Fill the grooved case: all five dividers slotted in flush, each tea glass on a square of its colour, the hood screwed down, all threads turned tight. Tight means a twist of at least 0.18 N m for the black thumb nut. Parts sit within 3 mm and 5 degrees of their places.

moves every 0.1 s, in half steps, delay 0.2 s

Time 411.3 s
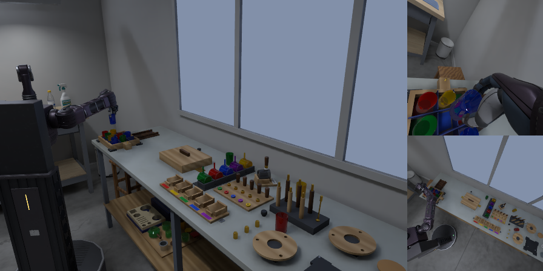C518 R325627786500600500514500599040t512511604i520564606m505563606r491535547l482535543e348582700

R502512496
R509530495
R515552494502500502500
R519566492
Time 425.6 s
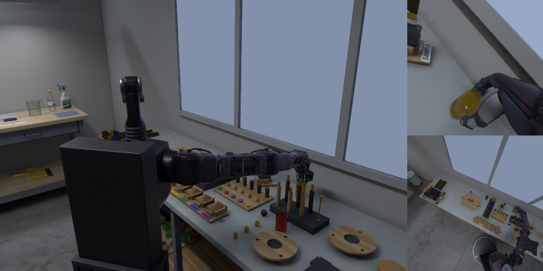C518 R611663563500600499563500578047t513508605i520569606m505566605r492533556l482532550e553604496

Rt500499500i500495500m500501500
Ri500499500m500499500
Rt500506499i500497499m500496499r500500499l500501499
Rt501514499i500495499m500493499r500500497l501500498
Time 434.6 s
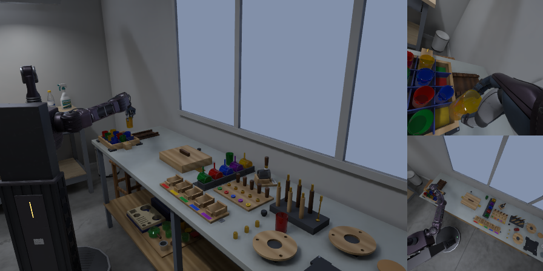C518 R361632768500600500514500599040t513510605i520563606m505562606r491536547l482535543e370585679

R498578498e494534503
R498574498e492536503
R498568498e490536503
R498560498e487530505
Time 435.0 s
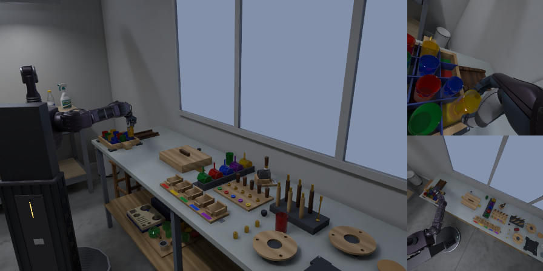C518 R361651769500600500514500599040t513510605i520563606m505562606r491536547l482535543e369595680

R498542498e489524505
R496524498
R496510498
R498502498
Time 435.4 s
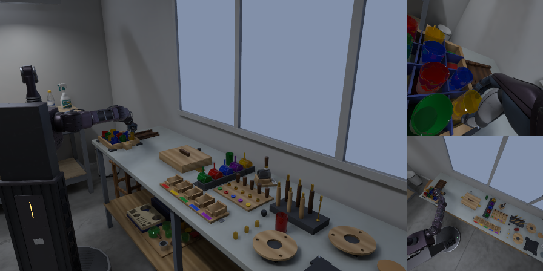C518 R361661769500600500514500599040t513510605i520563606m505562606r491536547l482535543e367600681

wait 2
Rt500509499i499496499m500496498
R498502498t500501500i500500501m500499500
Rt500498500i500502500m500502500
Rt500496500i500504500m500504500
Rt500491500i500512499m500513500r500500501l500500501
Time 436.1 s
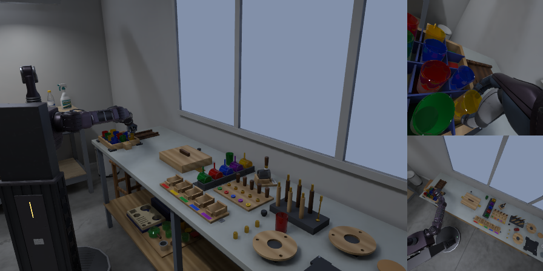C518 R361661769500600500515500599043t513508605i520564606m505563605r491536547l482535543e366600681

Rm500512500r500499505l501498502
Rt500498500i500507500m500508500r500499504l500499504
Rt500502500i500501500l500499503
Rr501498503
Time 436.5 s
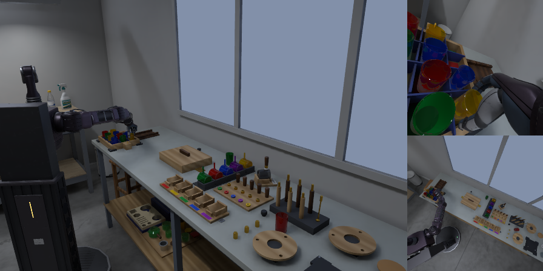C518 R361662769500600500514500599062t513501605i520575605m506575606r491535550l482533545e366600681

Rl500500501
Rr500499503l501500501
R498488498r500501503l501500503
R498474498
R505458491500496500500
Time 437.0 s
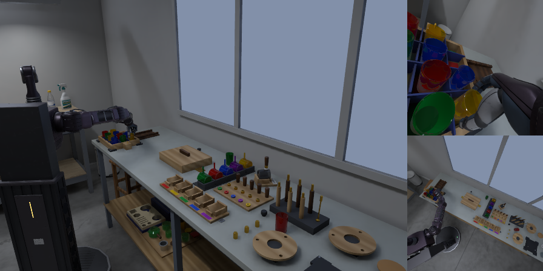C518 R361662769500600500514500599059t513503605i520575606m506575605r492533554l482533547e366600681

R516444482500490500500
R534444466500482500500
R550458447500472500500
R562470437500464500500
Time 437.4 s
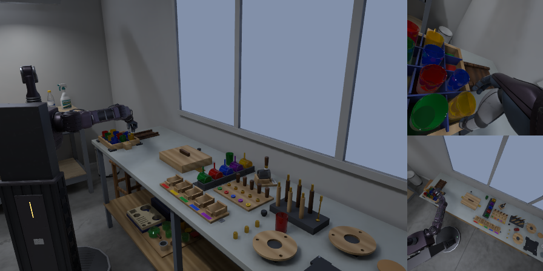C518 R363654767500600500511500599059t513503605i520575606m506575605r492534556l482533550e370596679

R566474435500462500500
R566474435500462500500
R566476435500462500500
R564476437500464500500
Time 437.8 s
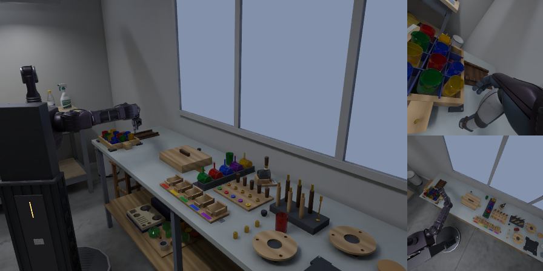C518 R375647756500600501489499599059t513503605i520575606m506575605r492534556l482533550e385594667

R563476439498464500500
R552478448498470500500
R537484462500478500500
R521492478500488500500
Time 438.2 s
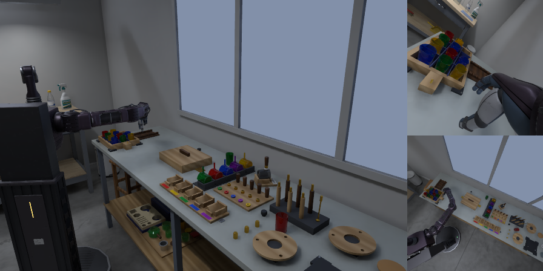C518 R390642742500600500461500592059t513503605i520575606m506575605r492534556l482533550e394594654

R507496491
R500498496498498500500
hold
R496498500500500500500
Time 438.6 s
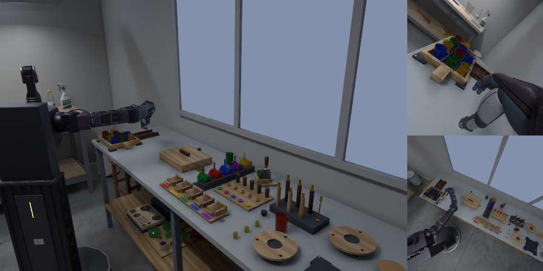C518 R394640738500600500454500589059t513503605i520575606m506575605r492534556l482533550e395594653

hold
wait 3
R500500498
hold
R498500500
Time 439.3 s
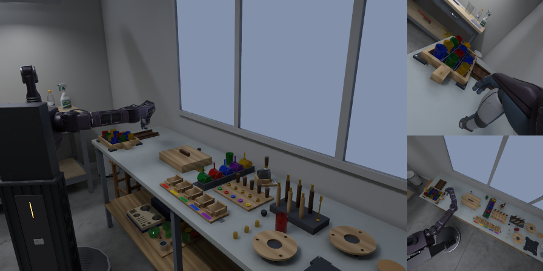C518 R394640738500600500454500589059t513503605i520575606m506575605r492534556l482533550e395594653

hold
hold
hold
hold
B498498499
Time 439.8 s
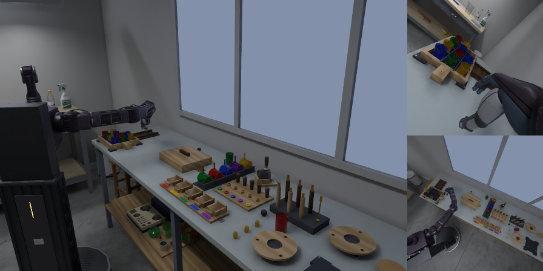C518 R394641738500600500454500589059t513503605i520575606m506575605r492534556l482533550e395595653

R498498498 B495493496
B491488493
B487484490
B483479487
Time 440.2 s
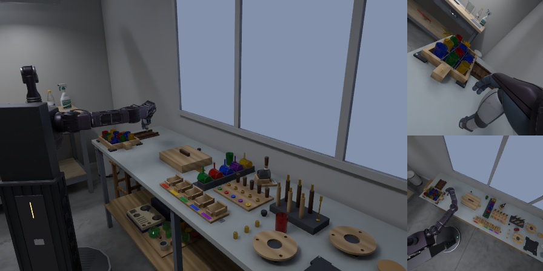C518 R398641735500600500455500589059t513503605i520575606m506575605r492534556l482533550e398595650

B479475485
B475471483
B472467480
B470463478
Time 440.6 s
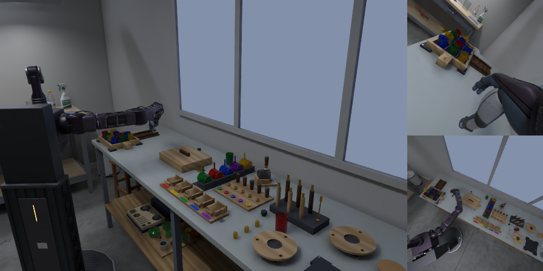C518 R413641724500600500458500591059t513503605i520575606m506575605r492534556l482533550e408595641

B467460476
B464457473
B461454471
B460452471
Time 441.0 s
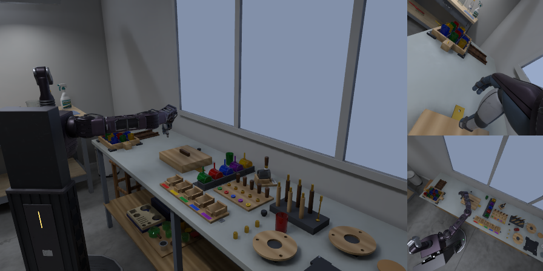C518 R442641698500600500465500594059t513503605i520575606m506575605r492534556l482533550e432595613

B457449469
B456448468
B454446467
B454446467
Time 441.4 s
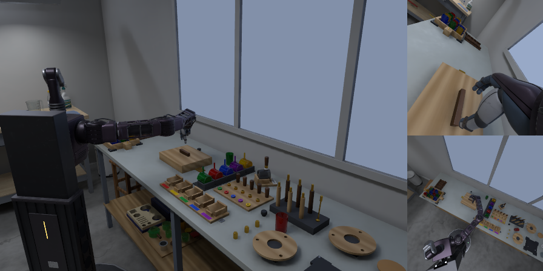C518 R474641665500600500475500597059t513503605i520575606m506575605r492534556l482533550e456595582

B453445466
B452444466
B453445466
B453445466
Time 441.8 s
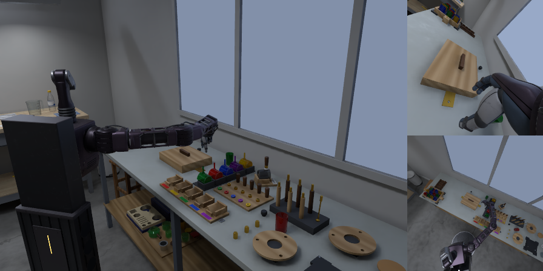C518 R505641625500600500484500599059t513503605i520575606m506575605r492534556l482533550e478595545

B454446466
B455447468
B457449469
B458451470
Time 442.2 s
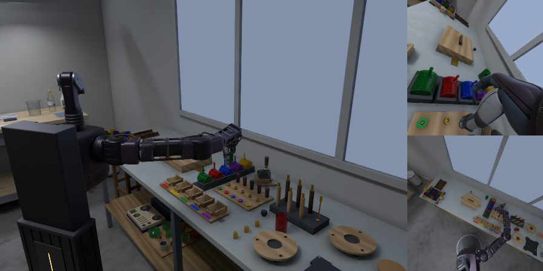C518 R531641583500600500495500600059t513503605i520575606m506575605r492534556l482533550e497595506

B461454471
B463456473
B465459475
B469463477
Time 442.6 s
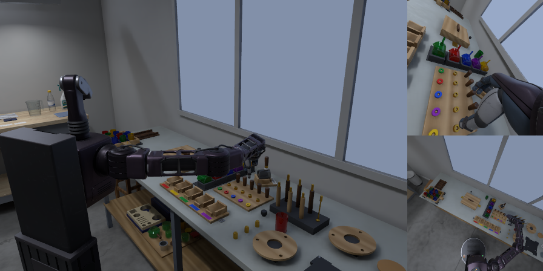C518 R550641545500600500504500600059t513503605i520575606m506575605r492534556l482533550e509595471

B472466479
B476470482
B479474485
B482478487
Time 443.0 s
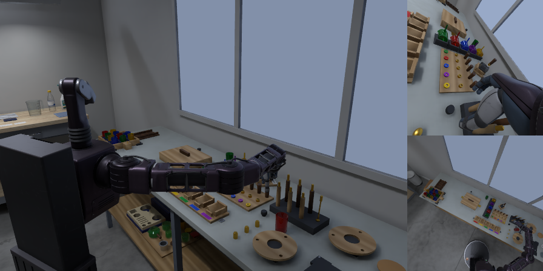C518 R562641516500600500510500599059t513503605i520575606m506575605r492534556l482533550e516595445

B485482489
B490487492
B494492495
hold
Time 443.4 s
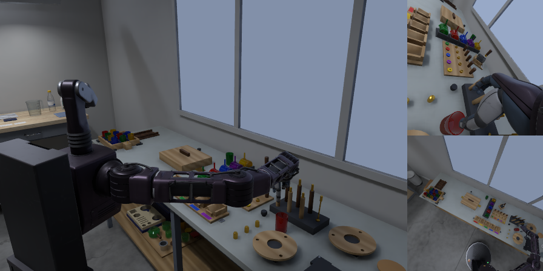C518 R568640500500600500513500599059t513503605i520575606m506575605r492534556l482533550e519595431

hold
hold
hold
hold
